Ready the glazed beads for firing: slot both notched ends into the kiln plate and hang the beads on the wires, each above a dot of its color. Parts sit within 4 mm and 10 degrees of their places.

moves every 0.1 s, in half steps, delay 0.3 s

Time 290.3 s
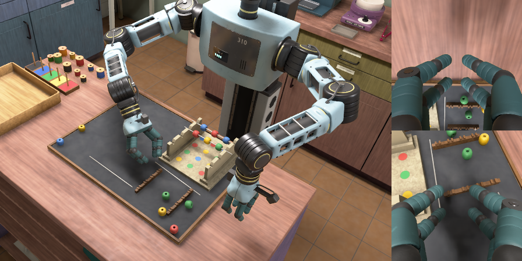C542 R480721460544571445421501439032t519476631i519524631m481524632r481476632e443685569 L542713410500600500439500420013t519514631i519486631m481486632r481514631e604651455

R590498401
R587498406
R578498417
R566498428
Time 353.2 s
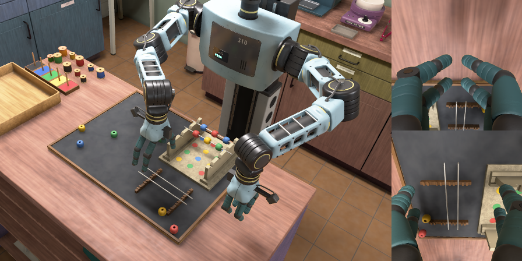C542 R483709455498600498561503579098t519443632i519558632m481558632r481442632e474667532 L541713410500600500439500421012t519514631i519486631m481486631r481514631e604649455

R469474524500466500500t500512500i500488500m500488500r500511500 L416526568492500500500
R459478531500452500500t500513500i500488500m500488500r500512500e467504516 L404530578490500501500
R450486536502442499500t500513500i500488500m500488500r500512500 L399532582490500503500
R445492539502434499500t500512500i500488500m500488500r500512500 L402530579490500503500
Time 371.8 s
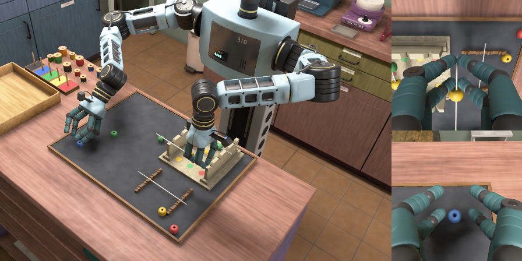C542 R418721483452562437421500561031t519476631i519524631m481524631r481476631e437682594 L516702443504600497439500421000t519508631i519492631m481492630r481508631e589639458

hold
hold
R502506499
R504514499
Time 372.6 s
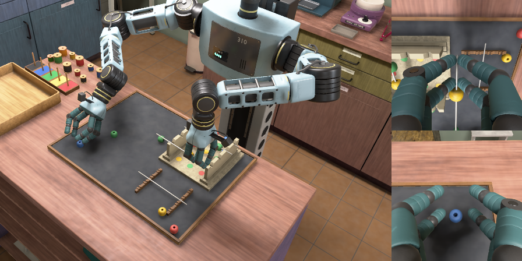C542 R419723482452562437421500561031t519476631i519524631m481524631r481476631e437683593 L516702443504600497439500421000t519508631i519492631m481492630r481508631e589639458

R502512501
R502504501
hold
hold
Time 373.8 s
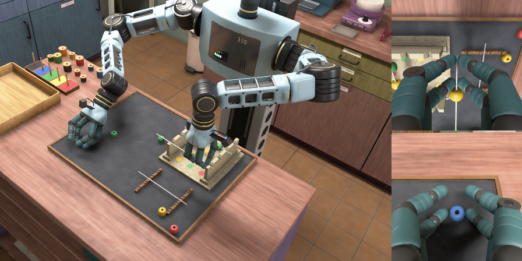C542 R419728482453562437420500560019t519482631i519517631m481519631r481480631e438684593 L516702443504600497439500421000t519508631i519492631m481492630r481508631e589639458

R530462497492512473500t500505499m500491497r500509497 Li500505497m500505498
R543458496489516462500m500491497e495484491
R557460494487520450500t500501500
R567462493484524440500t500495502i500508503m500499501r500501501
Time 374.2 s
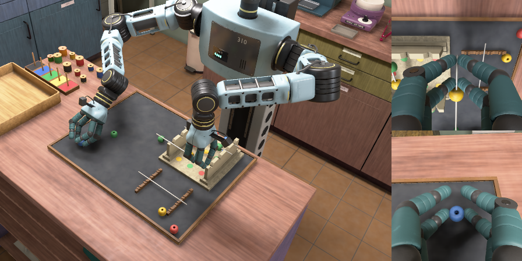C542 R420725482453563438422503562008t519486629i519511629m481517631r481482630e437684592 L516702443504600497439500421000t519508631i519492631m481492630r481508631e589639458

R572464491483526434500
R577468492482528432500r500502501
R577470492482528430500
R577472494480528431500m500497499r500503500
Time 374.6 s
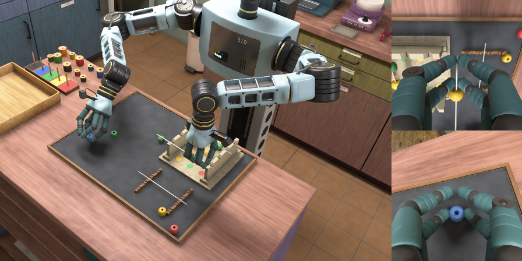C542 R430718481466570437436531570008t519486630i519511629m481518631r481482631e437682591 L516702443504600497439500421000t519508631i519493630m481492630r481508631e589639458

R579472493480528431500r500504500
R581472493480528433500m500496499r500504499
R583472492482526432500
R583474492482526432500m500496498
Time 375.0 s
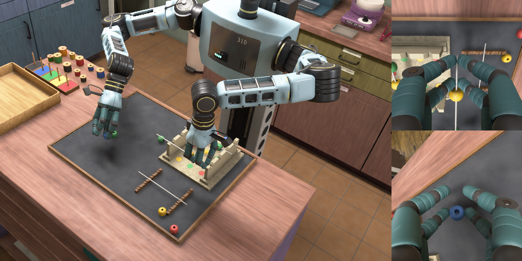C542 R443713479484573433466559573015t519484631i519516631m481518632r481482632e437683591 L516702443504600497439500421000t519508631i519493630m481492630r481508631e589639458

R581478491483526434500m500495498r500504498
R578482490481526437500
R567486488484522446500
R557492487486518454500m500495498r500505498 Li500504499r500494497
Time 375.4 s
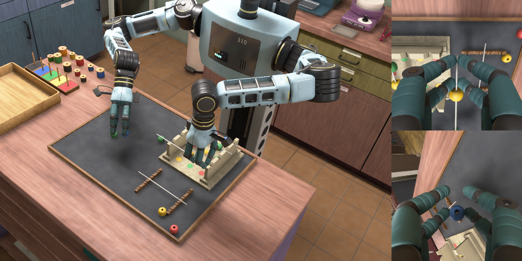C542 R457708477501568427504573568015t519484631i519516631m481518632r481483632e439687591 L516702443504600497439500421000t519508631i519493630m481492630r481508631e589639458

R540494488490512467500m500494498
R528498490494508479500
R517498495497504488500
hold
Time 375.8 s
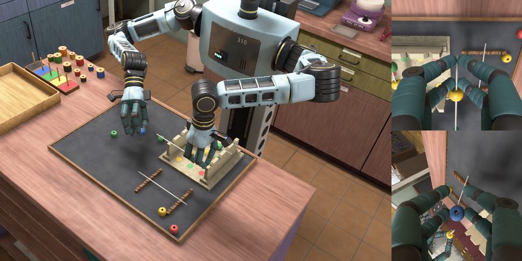C542 R468706475511560420536572559016t519484631i519516631m481518631r481483631e441692590 L516702443504600497439500421000t519508631i519492630m481492630r481508631e589639458

R502500501m500493498
hold
Rr500506498
Rm500493498
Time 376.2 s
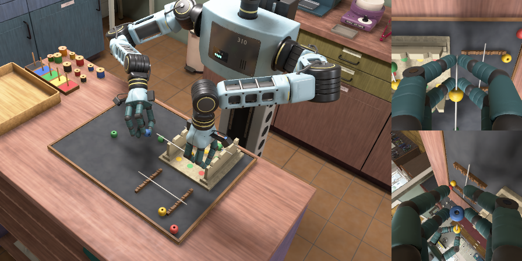C542 R471706474513557419542571557016t519484631i519516631m481518631r481483631e441694589 L516702443504600497439500421000t519508631i519492631m481492630r481508630e589639458

hold
Rm500492498
R505494503
R508492506
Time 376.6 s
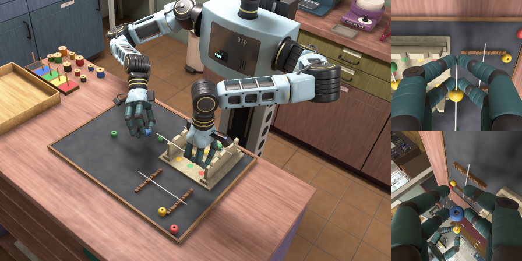C542 R471706474513557419542571557016t519484631i519516631m481518631r481483631e441694589 L516702443504600497439500421000t519508631i519492631m481492630r481508630e589639458

R514488506r500507498e497492497
R519486507
R521486502m500492497
R522490498
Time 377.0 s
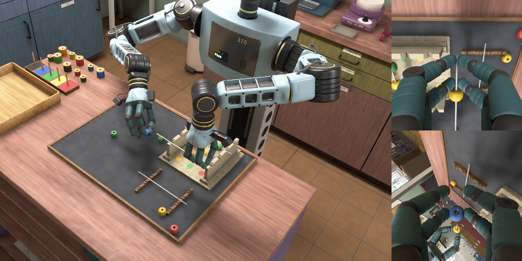C542 R471706474513557419542571557016t519484631i519516631m481517631r481483631e441693589 L516702443504600497439500421000t519508631i519492631m481492630r481508630e589639458

R522494491m500491497r500508498
R523498487
R525500484
R528500481
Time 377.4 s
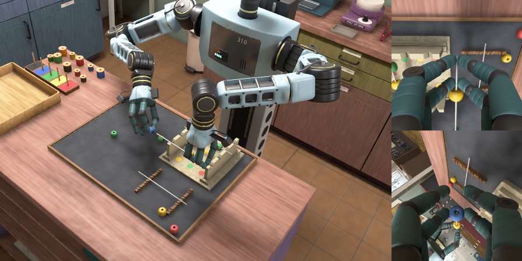C542 R475704474513557419542571557016t519484631i519516631m481517631r481483631e441693587 L516702443504600497439500421000t519508631i519492631m481492630r481508630e589639458

R536498475
R547500468r500509498
R553500461m500491497
R558500458
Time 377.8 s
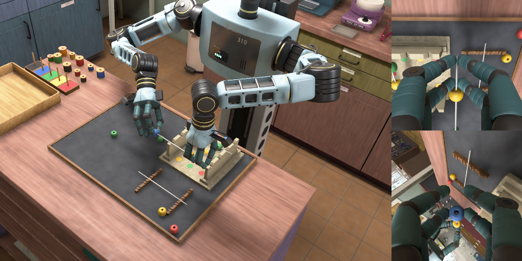C542 R479704471513557419542571557016t519484631i519516631m481517631r481483631e443694582 L516702443504600497439500421000t519508631i519492631m481492630r481508630e589639458

R560498455r500509497
R560500457
R555500461
R547500468
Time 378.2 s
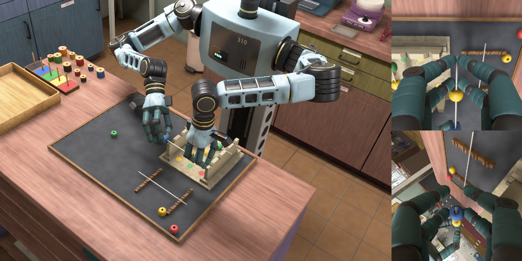C542 R487704464513557419542571557016t519484631i519516631m481517631r481483632e447697572 L516702443504600497439500421000t519508631i519492631m481492630r481508630e589639458

R533500478m500490496r500510496
R519500488
R509498495
hold
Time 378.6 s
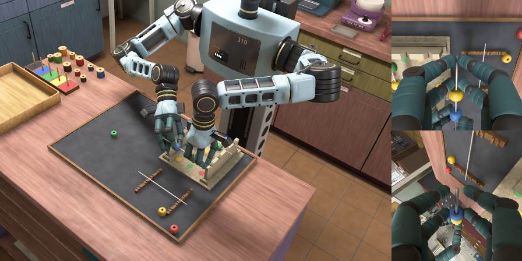C542 R495704458513557419542571557016t519484631i519516631m481517631r481483632e451698565 L516702443504600497439500421000t519508631i519492631m481492630r481508630e589639458

R502498501
hold
Rm500489496
hold
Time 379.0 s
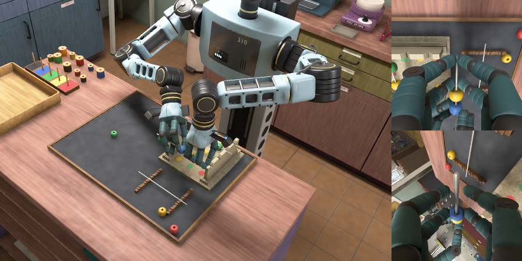C542 R498704456513557419542571557016t519484631i519516631m481517631r481483631e453698562 L516702443504600497439500421000t519508631i519492631m481492630r481508630e589639458

hold
hold
R499500504m500488496
Li500505498r500495498
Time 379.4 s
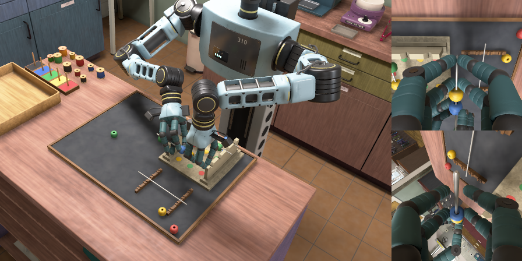C542 R498704456513557419542571557016t519484631i519516631m481517631r481483631e453698562 L516702443504600497439500421000t519508631i519492631m481492630r481508630e589639458

Rr500510496
hold
hold
Rt500492500i500508500m500497497r500502497
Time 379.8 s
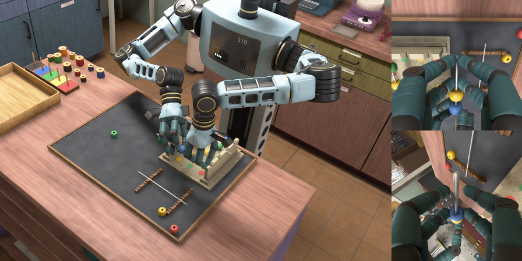C542 R498704456513557419542571557016t519484631i519516631m481517631r481483631e452698562 L516702443504600497439500421000t519508631i519492631m481492630r481508630e589639458

Rm500498497r500500497
Ri500507500m500500498r500499498
Rm500501499r500499499
Rm500502500r500498500
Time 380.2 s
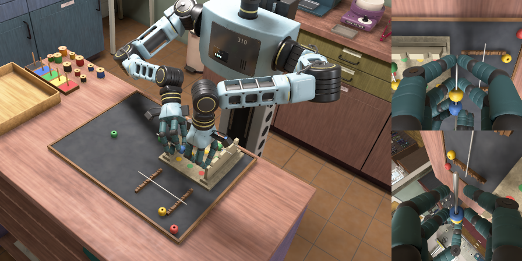C542 R498704456513557419542571557023t519480631i519519631m481517630r481482630e452698562 L516702443504600497439500421000t519508631i519492631m481492630r481508630e589639458

Rm500503500r500498500
Rm500504501r500496501
R499498504m500505502r500496502
R498494509
